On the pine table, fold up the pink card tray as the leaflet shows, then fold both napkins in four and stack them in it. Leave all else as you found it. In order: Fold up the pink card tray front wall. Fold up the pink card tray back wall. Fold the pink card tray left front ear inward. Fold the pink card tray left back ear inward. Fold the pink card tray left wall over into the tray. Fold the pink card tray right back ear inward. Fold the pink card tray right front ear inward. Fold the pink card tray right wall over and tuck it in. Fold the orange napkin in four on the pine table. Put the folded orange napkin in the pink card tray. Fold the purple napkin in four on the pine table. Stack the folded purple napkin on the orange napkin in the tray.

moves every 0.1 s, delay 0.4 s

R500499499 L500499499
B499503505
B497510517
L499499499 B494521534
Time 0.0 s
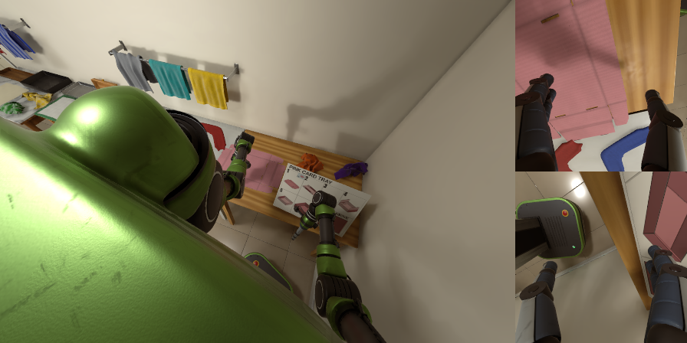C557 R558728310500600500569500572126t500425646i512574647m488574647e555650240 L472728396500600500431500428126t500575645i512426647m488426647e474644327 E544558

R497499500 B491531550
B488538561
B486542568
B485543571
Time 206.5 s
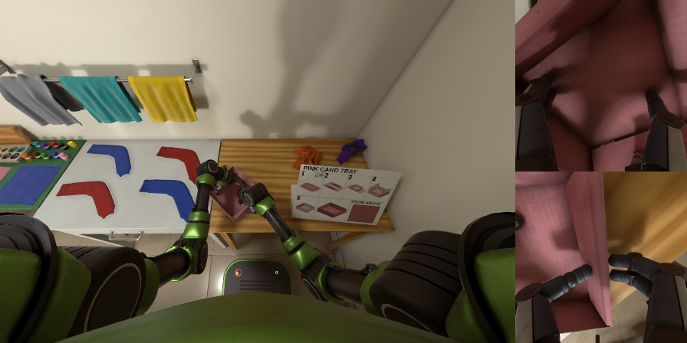C557 R488710332505600495572493431020t500481628i512517630m488518630e550657253 L462714358499600501599501517126t500575645i512426646m488426646e445655268 E500557

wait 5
Lt500497502m500500501
hold
hold
Li500501501
Lt500497501m500501500
Li500500501
hold
hold
Lm500501500
Li500501500
hold
Lt500497500i500501499
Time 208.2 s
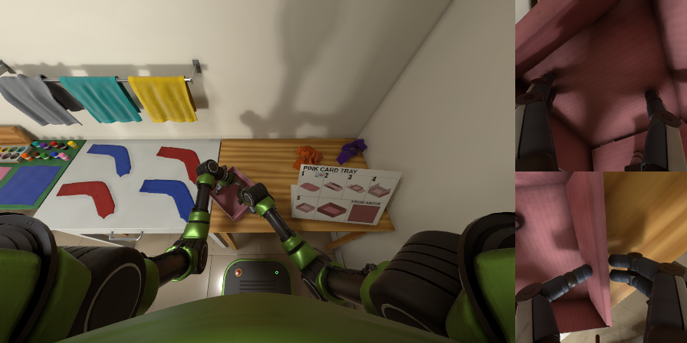C557 R488710332505600495572493431020t500481628i512517630m488518630e550657253 L462714358499600501599501517126t500575646i512426647m488426647e445655268 E500557

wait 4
Lt500498502
hold
Li500500501
hold
hold
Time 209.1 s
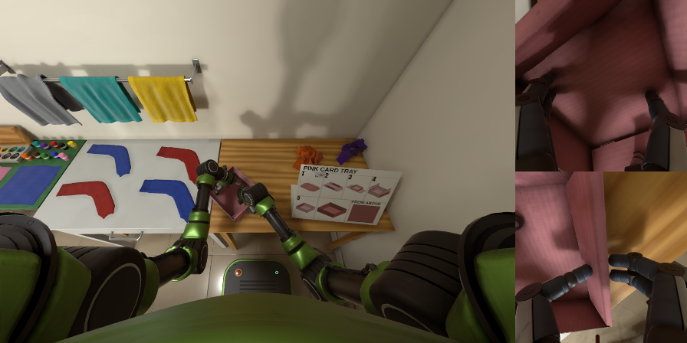C557 R488710332505600495572493431020t500481628i512517630m488518630e550657253 L462714358499600500598501517126t500575645i512426646m488426647e445655268 E500557

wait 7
Lt500498500
hold
hold
hold
hold
Li500501499
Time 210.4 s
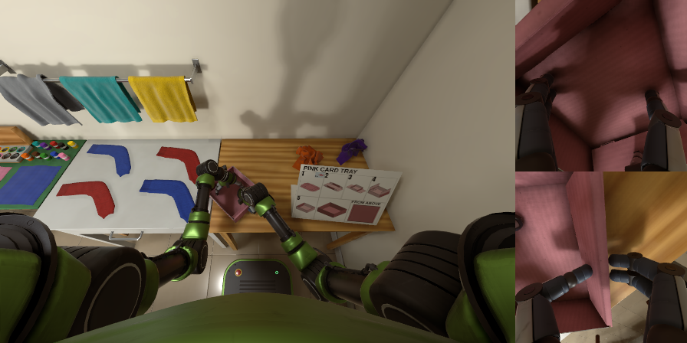C557 R488710332505600495572493431020t500481628i512517630m488518630e550657253 L462714358499600501599500517126t500575646i512426647m488426647e445655268 E500557

hold
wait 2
Lt500499501
Li500500501
Lt500498502
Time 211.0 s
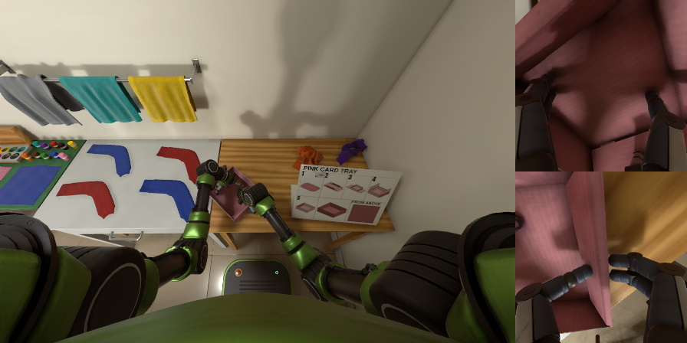C557 R488710332505600495572493431020t500481628i512517630m488518630e550657253 L462714358499600501598501517126t500575645i512426646m488426647e445655268 E500557

Li500500501
hold
hold
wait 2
Lt500498500
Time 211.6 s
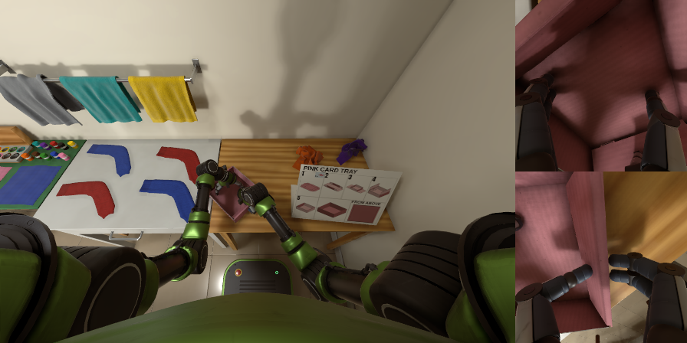C557 R488710332505600495572493431020t500481628i512517630m488518630e550657253 L462714358500600501599500517126t500575646i512426647m488426647e445655268 E500557

hold
hold
Lt500499500
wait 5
Lt500498501
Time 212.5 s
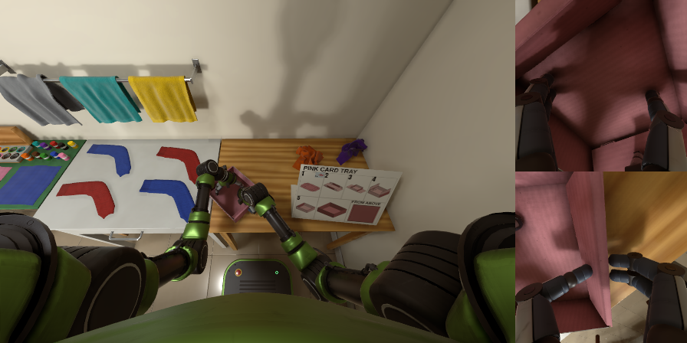C557 R488710332505600495572493431020t500481628i512517630m488518630e550657253 L462714358499600501598501517126t500575645i512426647m488426647e445655268 E500557

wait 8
Li500499500
hold
R501501498503500503500 Lt500498501
R501502498506500506500
R502502498509500509500
R502503498510500511500 Li500501499
R502503498511500512500
R502504498512500513500 Li500501500
R501504498513500513500
R502503498513500514500
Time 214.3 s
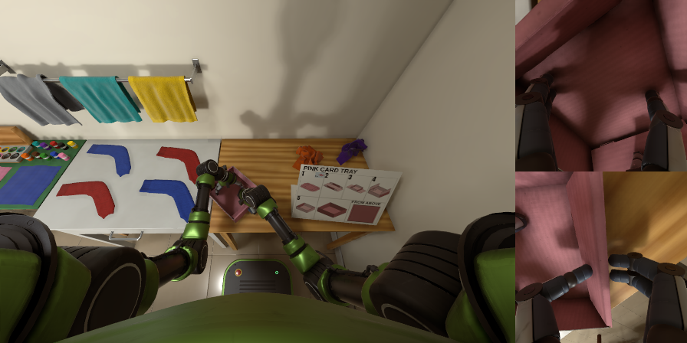C557 R488710332499600502572502431020t500481628i512517630m488518630e553657248 L462714358499600501599501517126t500575645i512425647m488426647e445655268 E500557

R502503498511500512500
R503503497509501509500m500499500
R503503497t500503499i500499499
R503503497m500498499
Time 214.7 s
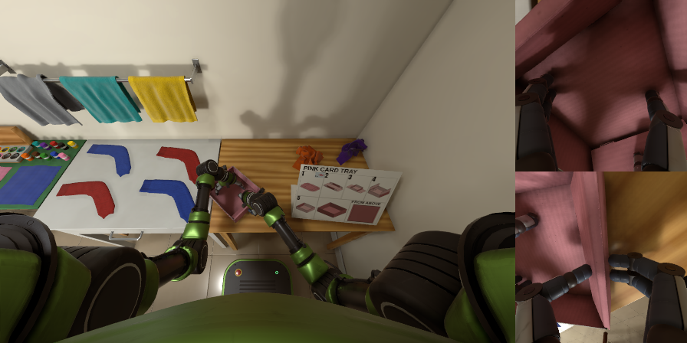C557 R488710333485598514571521433020t500480628i512517630m488518630e559657241 L462714358499600501598500517126t500575645i512426646m488426647e445655268 E500557

R503503497501500501500t500505498i500498499
Rt500506498i500497500m500497499
Ri500497500
R502502497t500507497m500497499
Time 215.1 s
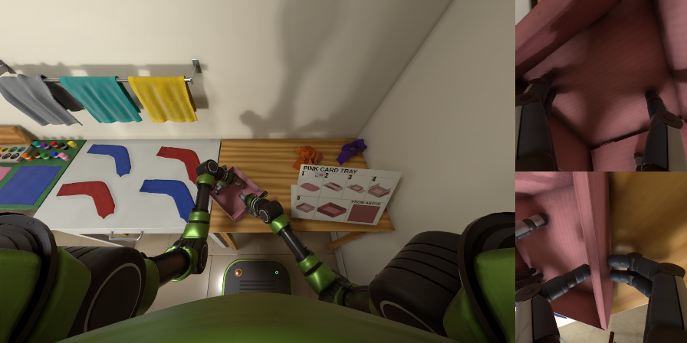C557 R488711333476594523568533435021t500479628i512517629m488517630e561657237 L462714358499600501598500517126t500575645i512426646m488426647e445655268 E500557

Rt500508497i500497499m500497499
Ri500497499
Rt500509496i500496499m500497499
Rt500509496m500496499
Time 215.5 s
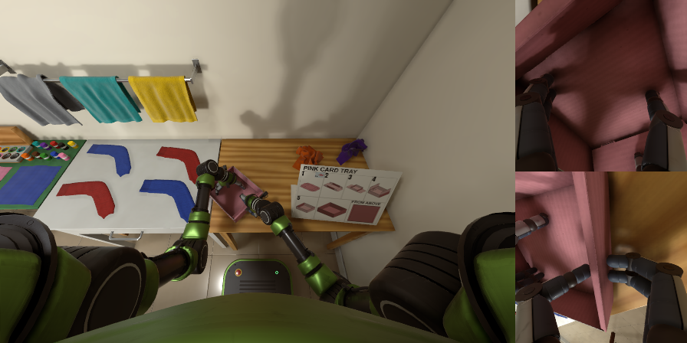C557 R488711333476594524568534435017t500480628i512515629m488515629e561656236 L462714358499600500598501517126t500575645i512426646m488426647e445655268 E500557

Rt500509496i500495499m500496499 Li500500501
Rt500510495i500495498m500495498
R501501498
R501501499t500507497i500497499m500497499
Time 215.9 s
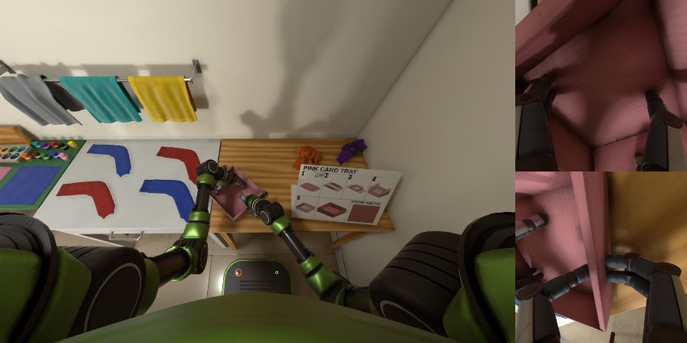C557 R488711332476594523568534435015t500482628i512514629m488514628e561656236 L462714358499600500598501517126t500575645i512426646m488426647e445655268 E500557

R500501499t500501500i500499500m500499500
R500502499500500500500t500499500i500501500m500501500
R500505500499500499500t500497500i500503500m500503500
R500509500497500497500i500503500m500503500
R500512500496500496500 Li500500499
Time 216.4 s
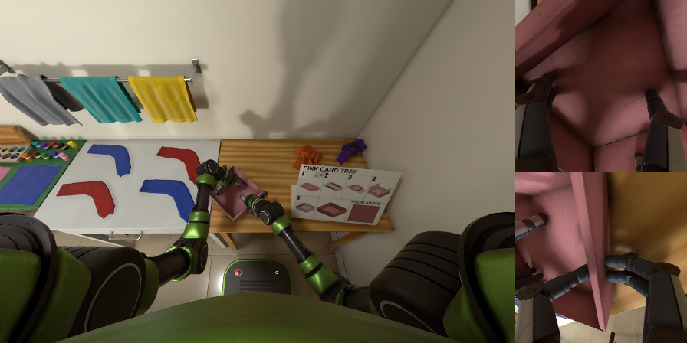C557 R488711332476594523568533435014t500482628i512514629m488514629e561656237 L462714358499600501598501517126t500575645i512426647m488426647e444655268 E500557

R500510499496500496500t500502500i500500501m500500501
R500504498t500509496i500495499m500495499
R501500497t500515492i500490496m500490496
Rt500518489i500488494m500488494
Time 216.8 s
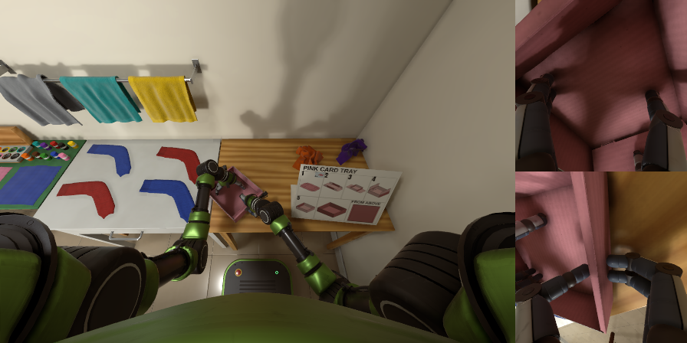C557 R488712333478595522569531434021t500477629i512516629m488516629e560657238 L462714358499600501598501517126t500575645i512426647m488426647e444655269 E500557

R501498498t500514492i500490495m500490495 Lm500500501
Rt500513493m500491496 Li500501500m500500501
Rt500517491i500487494m500488494 Lm500500501
Rt500518489i500486493m500487493 Lt500498502m500500499
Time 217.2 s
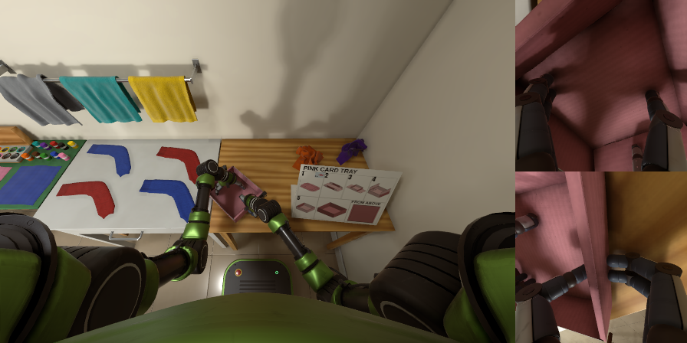C557 R488714333480596519569527433017t500480628i512515629m488515629e560657239 L462714358499600500599501517126t500575645i512426646m488426647e444655268 E500557

R501498498m500486493 Lm500500499
Rm500486492
R502499498 Li500499500
Lt500497501
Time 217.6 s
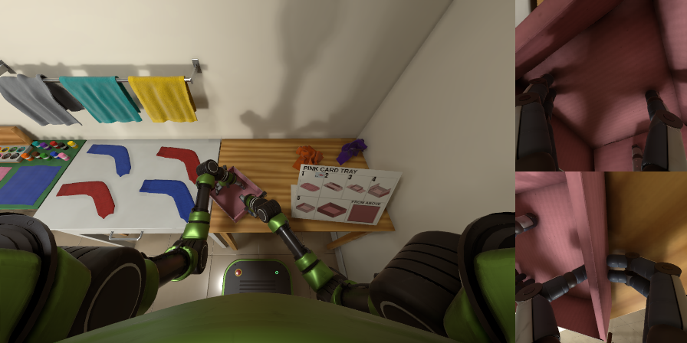C557 R488714332481596518569527433017t500481628i512515630m488515630e560657239 L462714358499600500599501517126t500575645i512426646m488426647e444655268 E500557

Lt500497500
Li500500501
hold
hold
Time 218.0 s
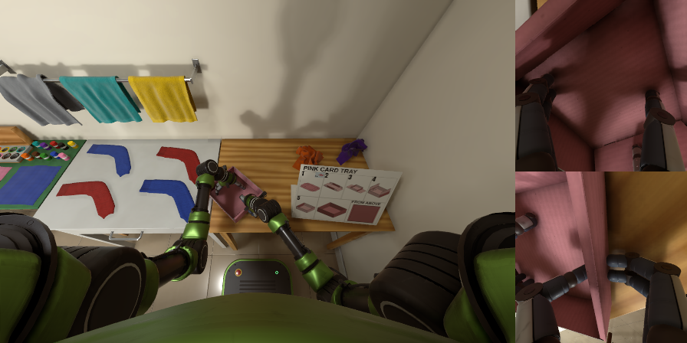C557 R488714332481596518569526433017t500481628i512515630m488514630e560657239 L462714358500600500599500517126t500576646i512426646m488426647e445655268 E500557

Lt500497501
hold
Li500501500
Lt500497501
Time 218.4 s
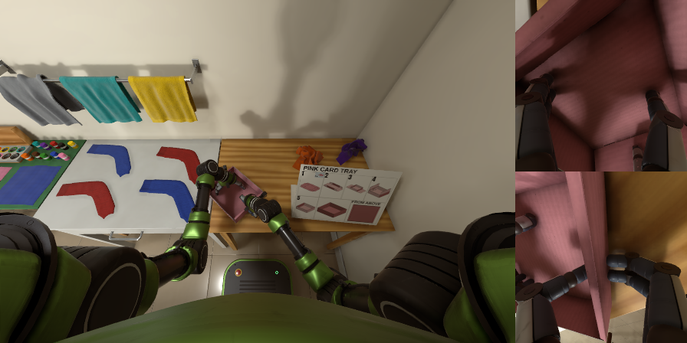C557 R488714332481596518570526433017t500481628i512515630m488515630e560657239 L462714358499600500599501517126t500575645i512426647m488426646e444655268 E500557

Rt500518490i500485492
Rt500517490i500486492
R500499499t500516491i500487492m500487492
Rt500517490i500486492m500486492 Li500501500
Lt500497502
hold
R501499498
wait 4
R500499499503500503500
